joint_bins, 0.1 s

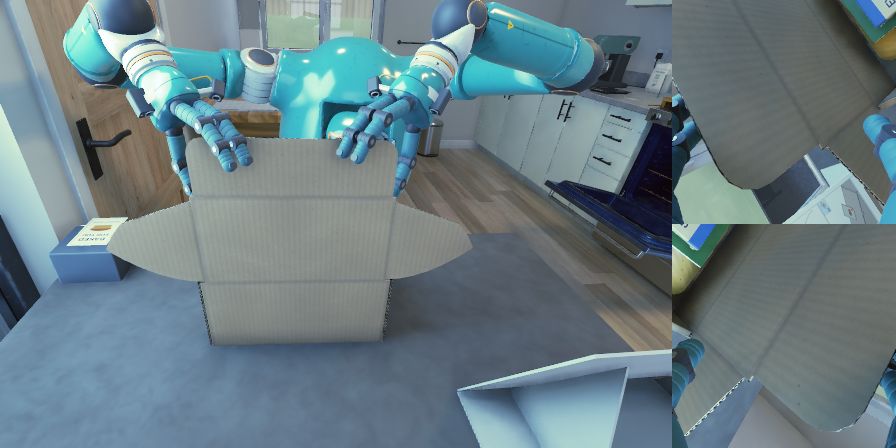R joints 76 83 -44 101 105 -66 -7, 543 -249 308, 44 47 -77, 54 54 64, 117, tips 0 -67 145, 12 67 146, -12 66 146. L joints 103 48 -63 97 85 -64 28, 547 -37 318, 43 -50 -76, -51 56 -65, 116, tips 0 67 146, 12 -66 147, -12 -66 147. Torso joints 474. Base. Camera 988 -137 498, -86 10 -50, 9 100 4

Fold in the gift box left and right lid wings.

129 124 127 116 142 120 100 235 128 128 128 128 128 128 128 128 128 123 127 133 120 143 129 96 235 128 128 128 128 128 128 128 128 128 128 128 128 128
